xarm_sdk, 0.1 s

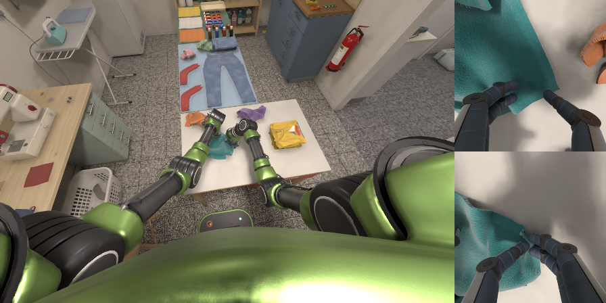R 567 -116 843, 2 1 -100, -39 -92 -2, 0, tips 0 -10 145, 12 5 147, -12 4 146. L 671 -28 859, -1 0 -100, 100 5 -1, 40, tips 0 29 145, 12 -28 147, -12 -28 147. Base. Head -9 63. Camera 97 -11 1697, 45 -7 -89, -15 -99 0
right.set_servo_cartesian([567.4, -116.5, 843.4, -179.1, -0.6, -23.0])
right.set_gripper_position(0)
right.move_thumb(0.0, -9.9, 145.2)
right.move_index(11.5, 5.5, 146.6)
right.move_middle(-11.5, 4.1, 145.9)
left.set_servo_cartesian([671.1, -27.9, 858.6, -179.4, -0.2, 93.1])
left.set_gripper_position(271)
left.move_thumb(0.0, 29.5, 145.2)
left.move_index(11.5, -27.8, 146.9)
left.move_middle(-11.5, -28.0, 146.8)
base.move(0.0, 0.0, 0.0)
head.move(-8.7, 63.0)

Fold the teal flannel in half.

right.set_servo_cartesian([567.5, -116.5, 843.1, -179.1, -0.6, -22.9])
right.move_thumb(0.0, 16.7, 129.4)
right.move_index(11.5, -17.3, 135.0)
right.move_middle(-11.5, -15.5, 134.8)
left.set_servo_cartesian([676.3, -24.1, 849.8, -178.8, 0.1, 93.2])
left.set_gripper_position(273)
left.move_index(11.5, -27.6, 146.7)
left.move_middle(-11.5, -28.5, 146.4)
base.move(-0.1, -0.2, 0.0)
